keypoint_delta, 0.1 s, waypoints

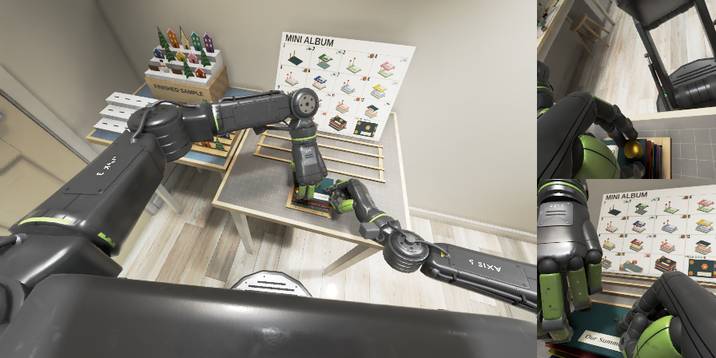R 163 484 274, -61 66 44, 25 -37 90, 0, tips 21 44 80, 17 50 125, 6 44 74, -10 40 66, -22 39 60. L 84 475 282, 0 100 1, -27 -1 96, 24, tips 15 -28 124, 24 -67 126, 6 -66 125, -9 -41 61, -22 -40 54. Base. Head 5 57. Camera 547, 0 84 55, 100 0 0

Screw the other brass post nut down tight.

R500502500501501499501501499t500500500i499504500m500500500r500500500l500500500 L499499502469499478533499520t500500500i500500500m500499500r499500503l500500503 B500500501 E501499
